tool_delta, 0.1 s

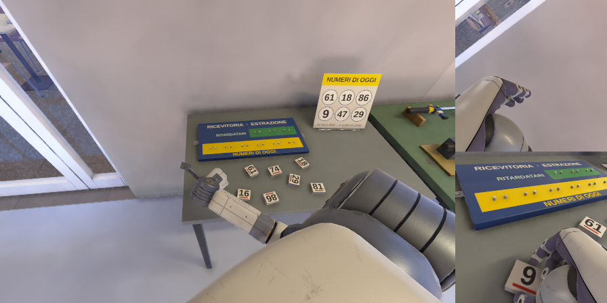R -75 693 454, -33 90 28, 64 0 77, 22, tips 15 21 124, 15 73 125, 6 44 72, -10 40 64, -21 39 58. L -341 118 259, 62 -11 78, 79 4 -62, 96, tips 15 12 123, 21 -106 124, 4 -106 125, -13 -107 122, -28 -104 102. Base. Head -40 48. Camera 712, 0 74 67, 100 0 0

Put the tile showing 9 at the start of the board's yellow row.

R500500500500500500485t501513497i502486497m500500497r500500497l501500497 L500500500 B500500500
